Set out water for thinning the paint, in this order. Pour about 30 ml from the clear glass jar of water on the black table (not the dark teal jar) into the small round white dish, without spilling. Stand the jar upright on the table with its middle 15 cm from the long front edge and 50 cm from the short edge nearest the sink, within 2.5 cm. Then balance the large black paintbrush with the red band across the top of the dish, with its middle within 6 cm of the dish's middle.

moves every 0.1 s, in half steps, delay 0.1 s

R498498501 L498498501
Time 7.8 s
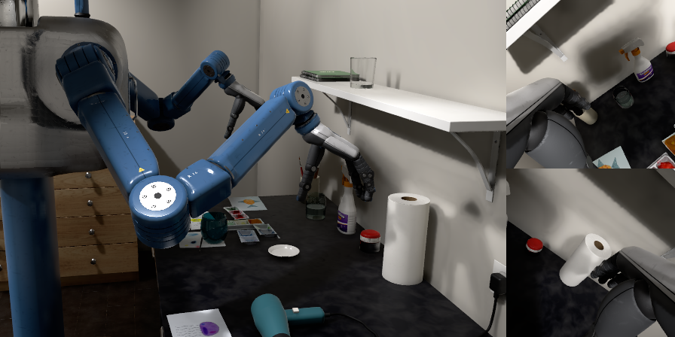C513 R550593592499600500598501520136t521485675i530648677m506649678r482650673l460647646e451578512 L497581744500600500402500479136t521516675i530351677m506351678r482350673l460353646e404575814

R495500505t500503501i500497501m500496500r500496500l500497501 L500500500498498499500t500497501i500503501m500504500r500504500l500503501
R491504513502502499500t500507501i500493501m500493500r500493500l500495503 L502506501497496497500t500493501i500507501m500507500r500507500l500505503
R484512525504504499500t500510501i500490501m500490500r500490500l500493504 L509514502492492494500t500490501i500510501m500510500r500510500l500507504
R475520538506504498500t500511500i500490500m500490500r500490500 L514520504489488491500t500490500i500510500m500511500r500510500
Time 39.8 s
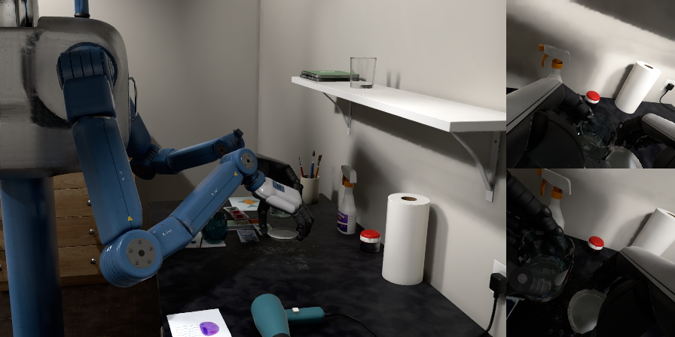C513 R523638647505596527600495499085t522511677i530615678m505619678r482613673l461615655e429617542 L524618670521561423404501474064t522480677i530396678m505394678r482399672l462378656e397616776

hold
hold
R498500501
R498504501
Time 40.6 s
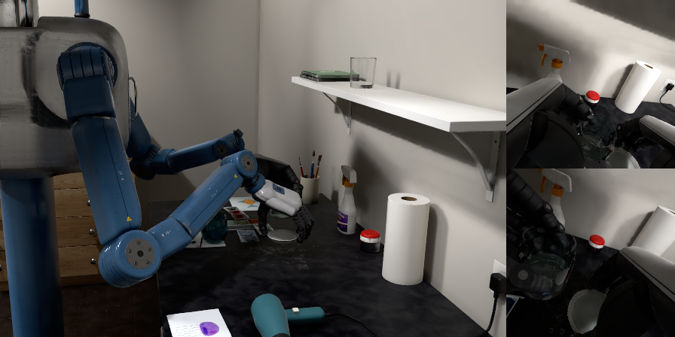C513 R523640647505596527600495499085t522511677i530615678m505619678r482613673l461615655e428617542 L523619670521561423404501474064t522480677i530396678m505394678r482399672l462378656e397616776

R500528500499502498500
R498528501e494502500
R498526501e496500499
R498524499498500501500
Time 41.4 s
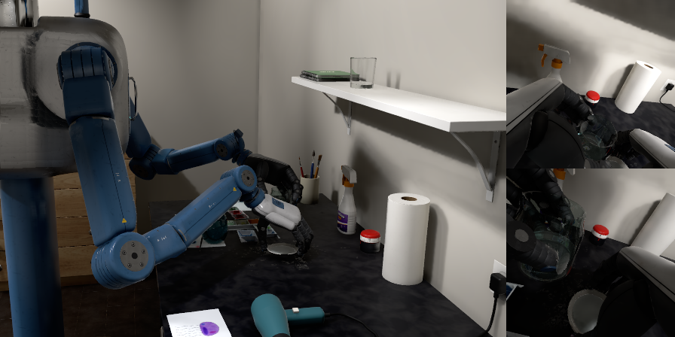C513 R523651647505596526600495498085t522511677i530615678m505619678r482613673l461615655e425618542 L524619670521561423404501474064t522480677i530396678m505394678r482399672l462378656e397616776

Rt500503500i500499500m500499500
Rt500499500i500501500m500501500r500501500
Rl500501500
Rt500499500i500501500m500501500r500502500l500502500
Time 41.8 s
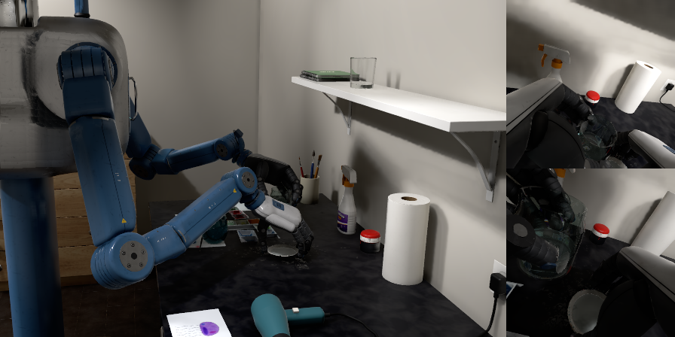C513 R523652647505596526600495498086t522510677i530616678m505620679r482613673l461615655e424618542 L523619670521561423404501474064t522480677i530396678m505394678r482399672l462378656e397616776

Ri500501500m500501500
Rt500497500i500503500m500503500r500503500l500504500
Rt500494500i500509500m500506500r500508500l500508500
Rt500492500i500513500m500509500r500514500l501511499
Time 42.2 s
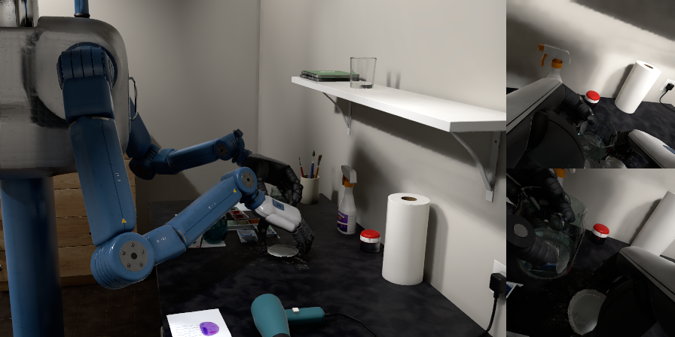C513 R523652647505596526600495498090t522509677i530617678m505622679r482615673l461617655e424618542 L523619670521561423404501474064t522480677i530396678m505394678r482399672l462378656e397616776

Rt499495500r500513500l501509499
Rt499499500
Rl500504499
Rl499503499
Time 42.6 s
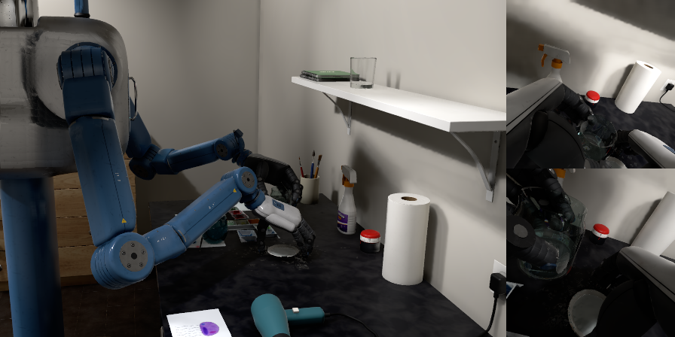C513 R523651647505596526600495498107t522502677i530630678m505631679r482630673l461629654e424618542 L523619670521561423404501474064t522480677i530396678m505394678r482399672l462378656e397616776

hold
hold
hold
hold
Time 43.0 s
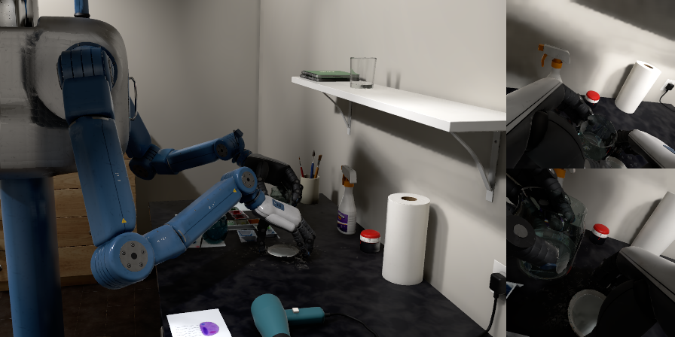C513 R523651647505596526600495498106t521503677i530630678m505631679r482631673l460632653e424618542 L523619670521561423404501474064t522480677i530396678m505394678r482399672l462378656e397616776

R498498499
hold
hold
hold
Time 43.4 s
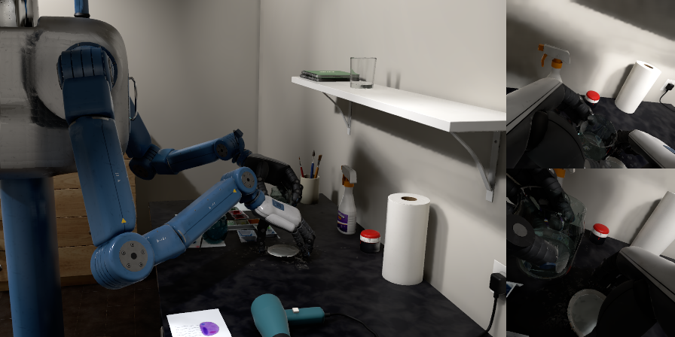C513 R523652647505596526600495498106t521503677i530630678m505631679r482631673l460632653e424618542 L523619670521561423404501474064t522480677i530396678m505394678r482399672l462378656e397616776

R498490501t500496500i500504500m500503500r500504500l500504498
R498478501
R498460501
R499446498 L496496499500502500500
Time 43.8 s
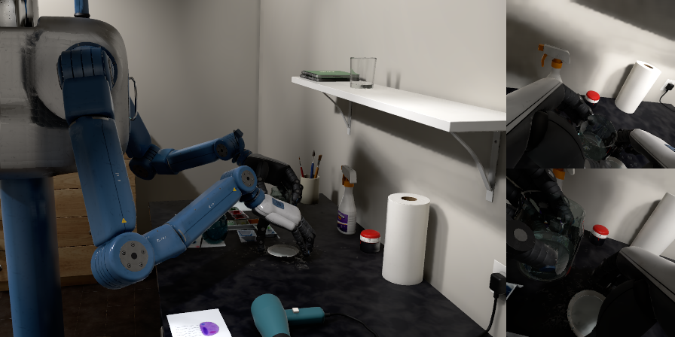C513 R523650647505596526600495498112t521500677i530633678m505633679r482634673l461632653e425618542 L524619670521561423404501474064t522480677i530396678m505394678r482399672l462378656e397616776

R503426489 L492496494500504500500
R509416473 L488498487500506500500
R517416450l499505498e535466463 L479500471500510500500e512492507
R526426428e530456446 L469502457500516500500
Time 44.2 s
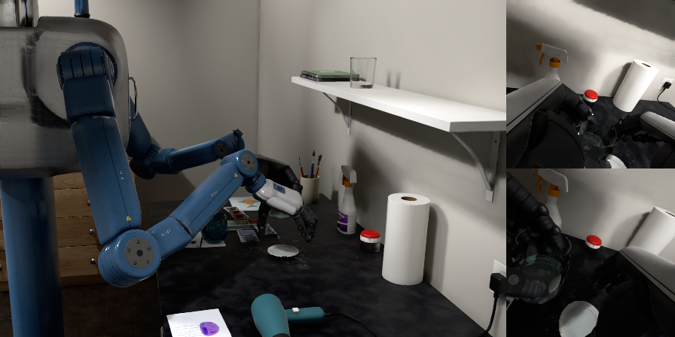C513 R524636644506596526600495498114t521499677i530634678m505633679r482634673l461631653e429616540 L522619668519561423403501476064t522480677i530396678m505394678r482399672l462378656e397615776

R533438412e520450436 L459502441500522500500
R536444407500500500500e512448432 L449506429500528500500
R536448405 L442506421500532500500
R536448405 L439506415500534500500
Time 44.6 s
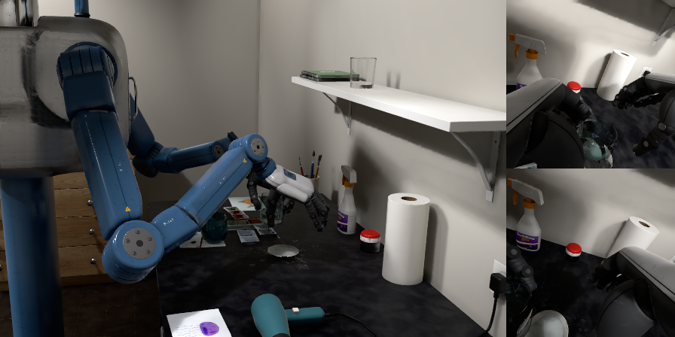C513 R530623628505596526600495498114t521499677i530634678m505633678r482634673l461634652e433606528 L514620657508561421400501490064t522480677i530396678m505394678r482399672l462378656e400613777

R536448405 L436506412498534501500
R534448407 L435506410498534501500t503467494
R531452412 L437506410500534500500
R529456419 L437506410500534500500
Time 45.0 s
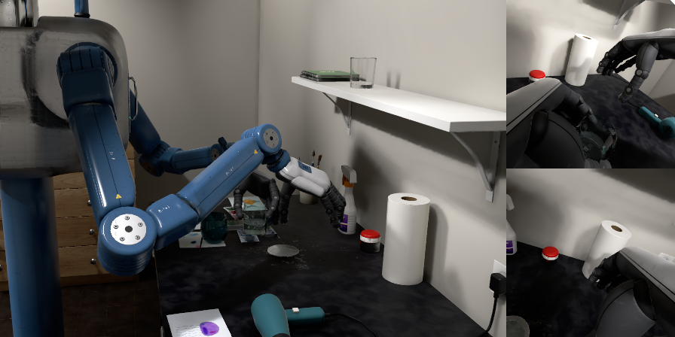C513 R538613608505596526600495499114t521499677i530634678m505633678r482634673l461634652e433594514 L501622638489561421401501514064t522480677i530396678m505394678r482399672l462378656e407612775

R525462433 L437508410498534501500
R518468447 L436512412498534501500
R511478466 L439518417500530500500e550494463
R507484479 L446528426500524500500
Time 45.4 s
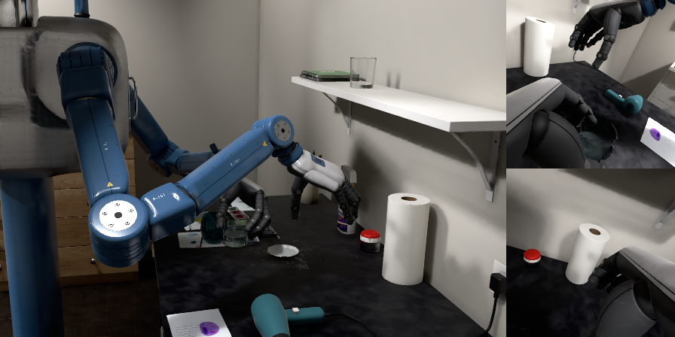C513 R544606593505596526600495498114t521499677i530634678m505633678r482634673l461634652e432586506 L487625620470561426407501538064t523480677i530395678m505394678r482399672l462378656e417611769

R502492491 L454538440500516500500
L464542454500510500500
L472542468
L479534477498502501500
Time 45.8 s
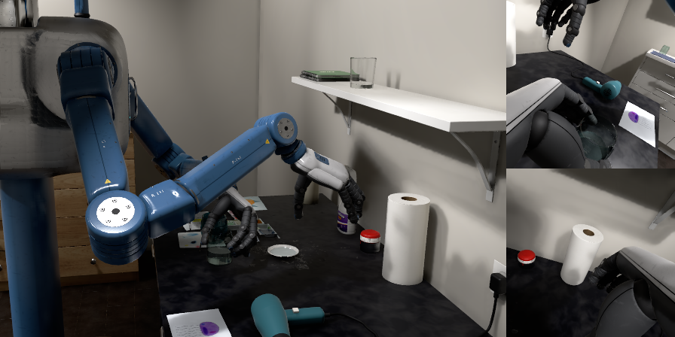C513 R545604590505596526600495498114t521499677i530634678m505634678r482634673l461634652e432584505 L477633607461561431413500550064t523480677i530395678m505394678r482399672l462378656e422612761

L486526487
L492514492
L495506497
hold
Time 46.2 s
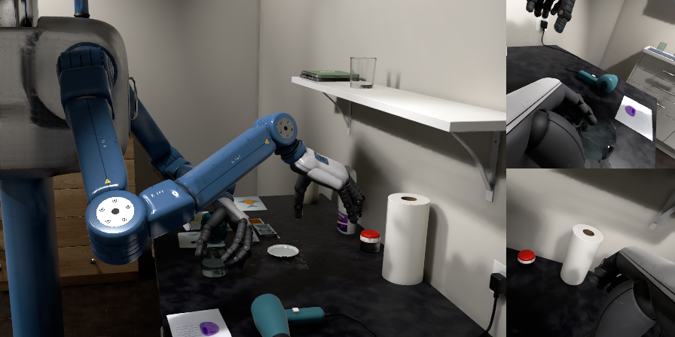C513 R545604590505596526600495498114t521499677i530634678m505634678r482634673l461634652e432584505 L474639603460560431414500551064t523480677i530395678m505394678r482399672l462378656e420615758

hold
hold
R498496501
Lt501467494
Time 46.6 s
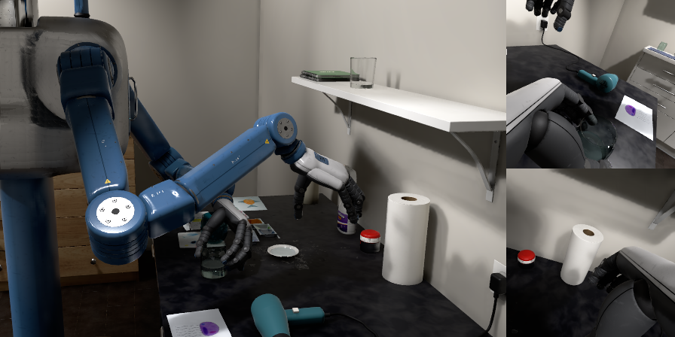C513 R545604590505596526600495498114t521499677i530634678m505633678r482634673l461634652e432584505 L474640603460560431414500550064t523480677i530395678m505394678r482399672l462378656e419615758

L499496502
hold
hold
hold
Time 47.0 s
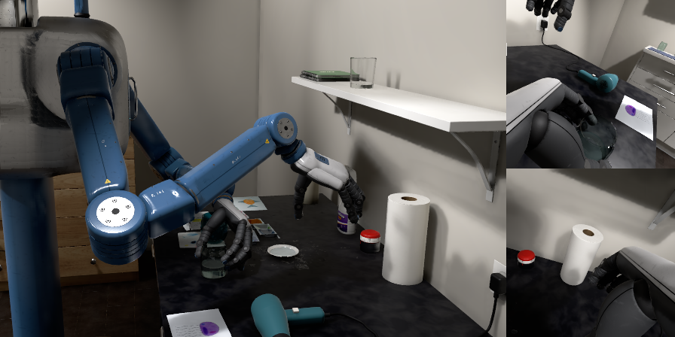C513 R545604590505596526600495498114t521499677i530634678m505633678r482634673l461634652e432584505 L474640603460560431414500550064t522480677i530396678m505394678r482399672l462378656e419615758

hold
hold
hold
hold
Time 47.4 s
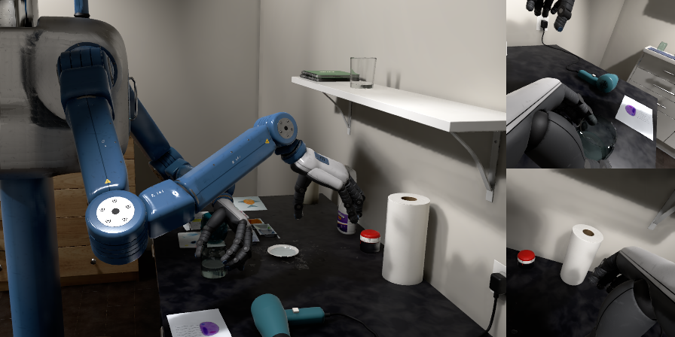C513 R545604590505596526600495498114t521499677i530634678m505633678r482634673l461634652e432584505 L474640603460560431414500550064t522480677i530396678m505394678r482399672l462378656e419615758

hold
hold
hold
hold
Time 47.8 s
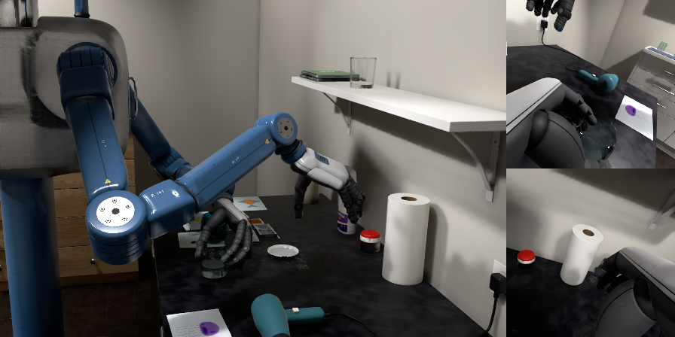C513 R545604590505596526600495498114t521499677i530634678m505634678r482634673l461634652e432584505 L474640603460560431414500550064t522480677i530396678m505394678r482399672l462378656e419615758

hold
hold
L499500502
L499502502
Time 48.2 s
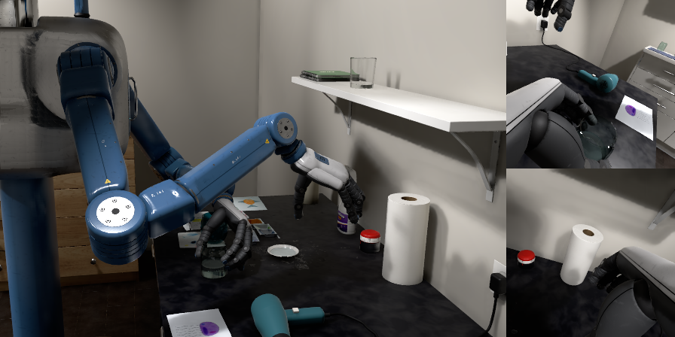C513 R545604590505596526600495498114t521499677i530634678m505634678r482634673l461634652e432584505 L474640603460560431414500550064t522480677i530396678m505394678r482399672l462378656e419615758

L498504501
L498502501
L498502501
L499502502
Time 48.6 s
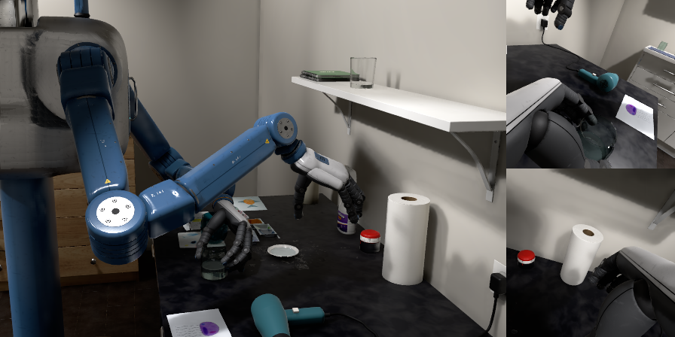C513 R545604590505596526600495498114t521499677i530634678m505634678r482634673l461634652e432584505 L474641603460560431414500550064t522480677i530396678m505394678r482399672l462378656e419615758

L497502503
L497502503
L498504501
L498504501
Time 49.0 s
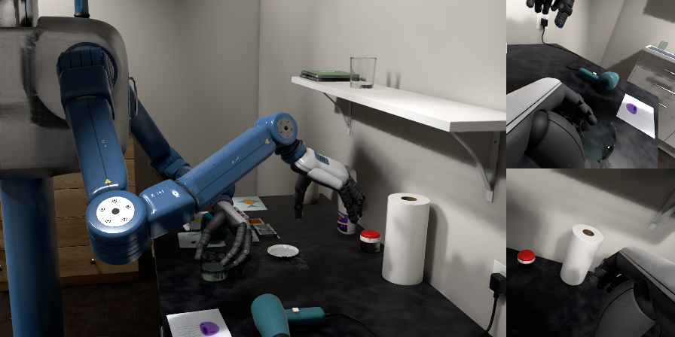C513 R545604590505596526600495498114t521499677i530634678m505633678r482634673l461634652e432584505 L474642603460560431414500550064t522480677i530396678m505394678r482399672l462378656e419615758

L499496502
hold
hold
hold
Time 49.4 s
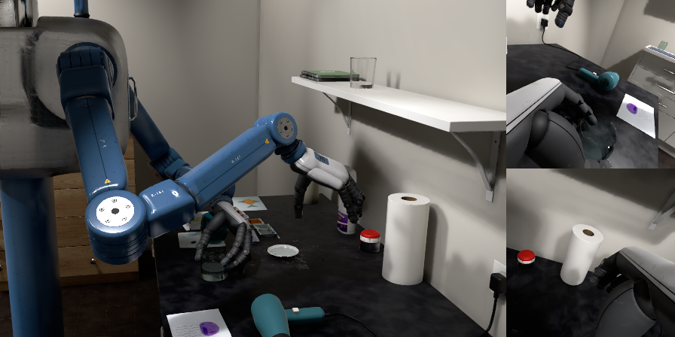C513 R545604590505596526600495498114t521499677i530634678m505634678r482634673l461634652e432584505 L474642603460560431414500550064t522480677i530396678m505394678r482399672l462378656e419615758

hold
hold
L498498501t500476497i499513498m501507499r500502500l500497499
Lt500493500i500504500m500502500r500501500l500499500
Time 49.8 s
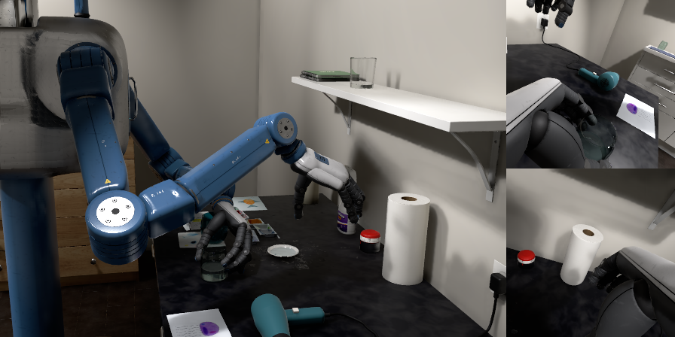C513 R545604590505596526600495498114t521499677i530634678m505634678r482634673l461634652e432584505 L474642603460560431414500550064t522480677i530396678m505394678r482399672l462378656e419615758

L498496501t500501500i500499500m500499500r500499500
hold
Li500499500m500499500r500499500
Lt501500500i500499500m500499500r500499500l500499500
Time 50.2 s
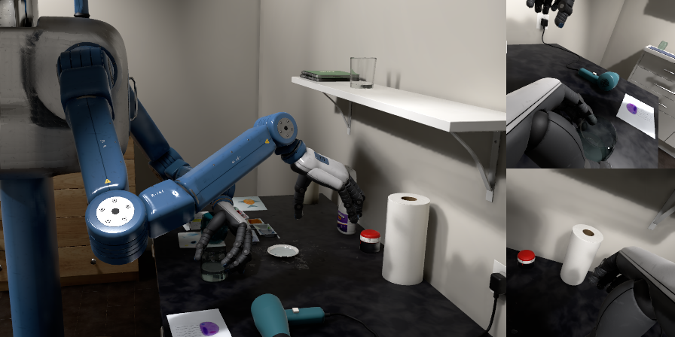C513 R545604590505596526600495498114t521499677i530634678m505633678r482634673l461634652e432584505 L474642603460560431414500550068t522483677i530394678m505392678r482398672l462378656e419615758

Lt501502500i500497500m500496500r500496500l500497499
Lt500505500i500490500m500492500r500492500l500494498
Lt500508500i500487500m500489500r501491501l500487495
Lt499508500i500488500m500490500r500484500l500489496
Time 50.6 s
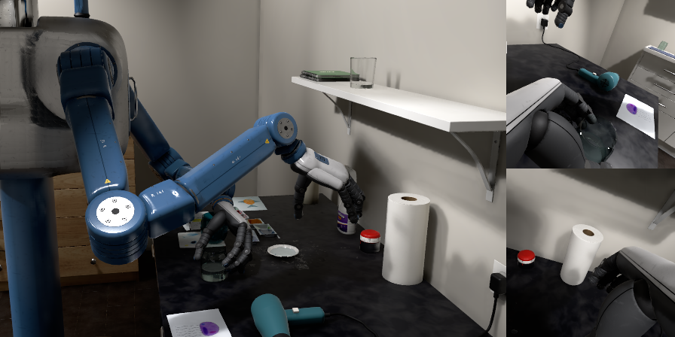C513 R545604590505596526600495498114t521499677i530634678m505634678r482634673l461634652e432584505 L474642603460560431414500550075t522485677i530390678m505388678r482394672l462377656e419615758

Lt499503500r500487500
Ll499491497
L499496502i500498500m500497500r500495500l499491496
L500492508t500504500i500495500m501494500r500494500l499491496
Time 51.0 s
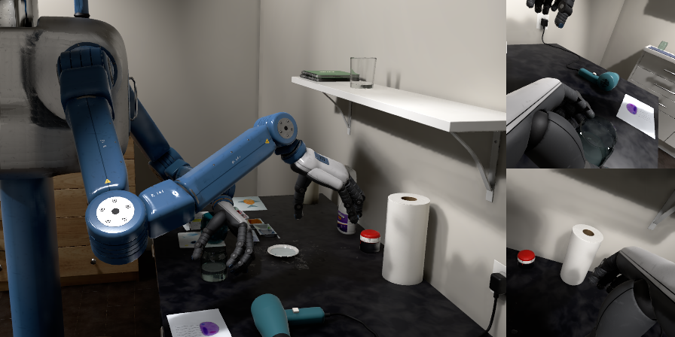C513 R545604590505596526600495498114t521499677i530634678m505633678r482634673l461634652e432584505 L474642603460560431414500550092t521491677i530378678m505378678r482378673l462367653e419615758

L507484517t500507500i500491500m501491500r500491500l499492496
L512472528t500508500i500492500m500492500r500492500
L518460534t500505500
L522454542l500498499
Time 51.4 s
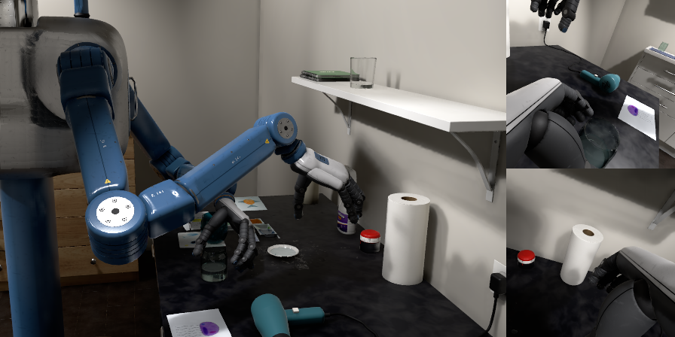C513 R545604590505596526600495498114t521499677i530634678m505634678r482634673l461634652e432584505 L476639606460560431414500550106t521497677i530370679m506369678r482369673l461358648e420614760

L523452545l500499499
L523450545l500499500
L520458540l500501501
L511474524l500502501
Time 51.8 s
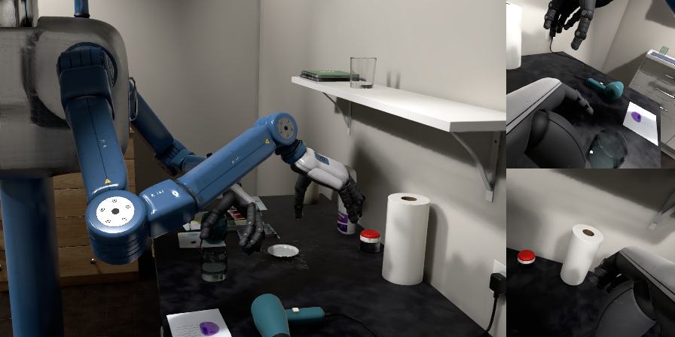C513 R545604590505596526600495498114t521499677i530634678m505633678r482634673l461634652e432584505 L481630614460561431413500550110t521500677i530368679m505368678r482367673l461357648e423608767

L503490510
hold
Ll499498499
Ll499498499
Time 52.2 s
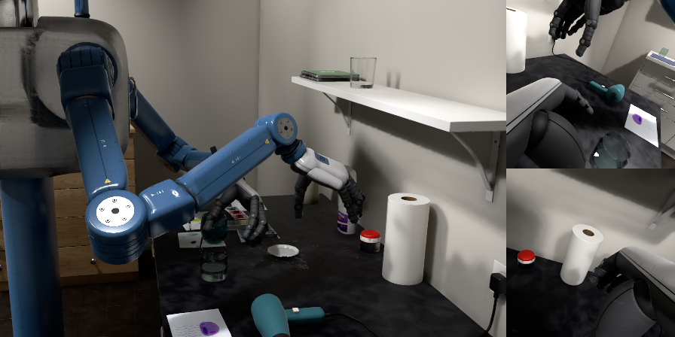C513 R545604590505596526600495498114t521499677i530634678m505634678r482634673l461634652e432584505 L482627617460560431414500550110t521500677i530368679m505368678r482367673l462363651e424606770

Ll499498499
Ll499499500
hold
Ll499499500
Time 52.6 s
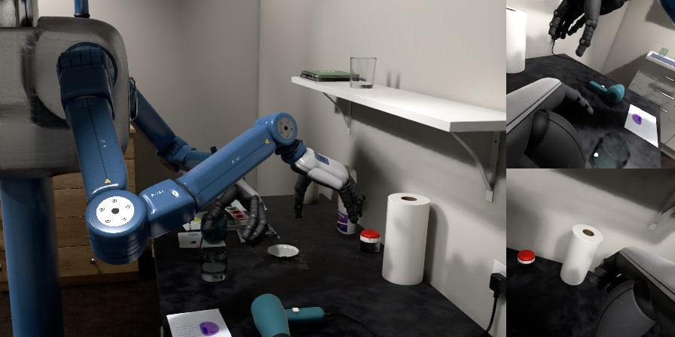C513 R545604590505596526600495498114t521499677i530634678m505634678r482634673l461634652e432584505 L482627617460560431414500550110t521500677i530368679m505368678r482367673l461364652e424606770

Ll500501501
Ll500502501
Ll500502501
hold
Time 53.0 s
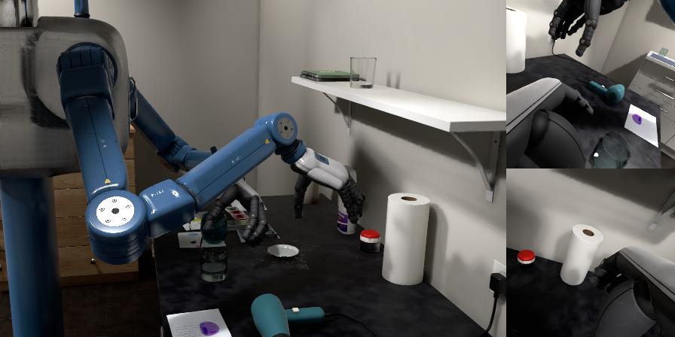C513 R545604590505596526600495498114t521499677i530634678m505633678r482634673l461634652e432584505 L482627617460560431414500550110t521500677i530368679m505368678r482367673l460364652e424606770

hold
hold
hold
hold
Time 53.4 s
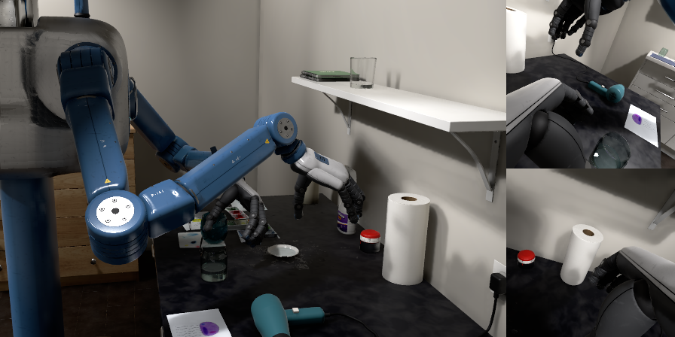C513 R545604590505596526600495498114t521499677i530634678m505634678r482634673l461634652e432584505 L482627617460560431414500550110t521500677i530368679m505368678r482367673l460366652e424606770

hold
hold
hold
hold
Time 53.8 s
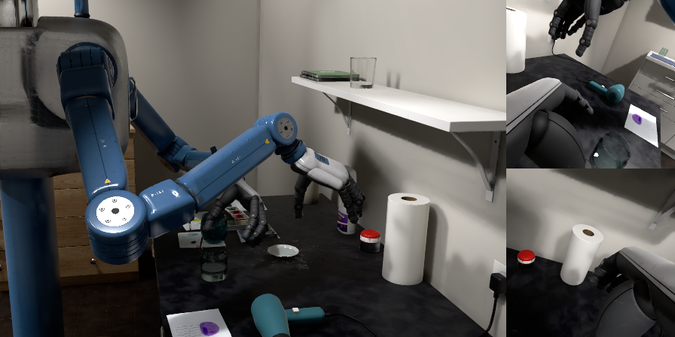C513 R545604590505596526600495498114t521499677i530634678m505633678r482634673l461634652e432584505 L482627617460560431414500550110t521500677i530368679m505368678r482367673l460366652e424606770

hold
hold
hold
hold
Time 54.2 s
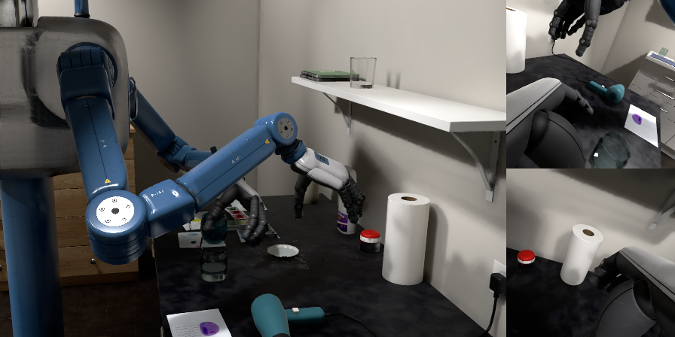C513 R545604590505596526600495498114t521499677i530634678m505634678r482634673l461634652e432584505 L482627617460560431414500550110t521500677i530368679m505368678r482367673l460366652e424606770

hold
hold
hold
hold
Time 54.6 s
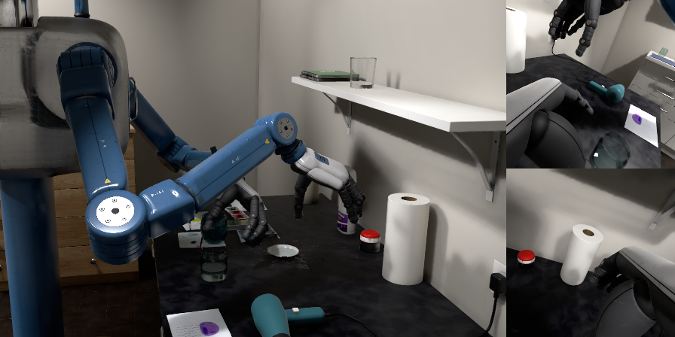C513 R545604590505596526600495498114t521499677i530634678m505634678r482634673l461634652e432584505 L482627617460560431414500550110t521500677i530368679m505368678r482367673l460366652e424606770

hold
hold
hold
hold
